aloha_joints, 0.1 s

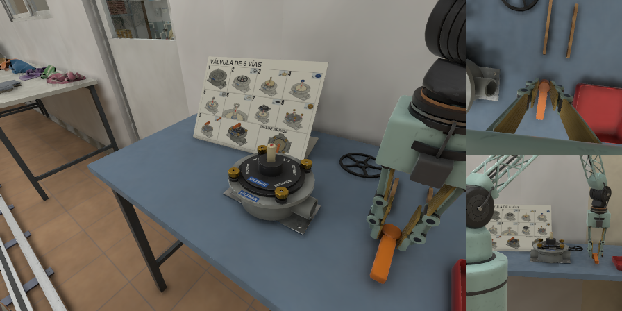R joints 42 49 100 8 28 -48, 662 -532 46, 9 0 -100, 0 -100 0, 31. Torso joints 157. Base. Camera 276 -490 406, 64 55 -54, 62 -78 -6
[0.726, 0.850, 1.742, 0.137, 0.483, -0.842, 0.17, 0.157, 0.000, 0.000, 0.000]

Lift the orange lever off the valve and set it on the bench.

[0.726, 0.853, 1.740, 0.137, 0.483, -0.842, 0.13, 0.157, 0.000, 0.000, 0.000]
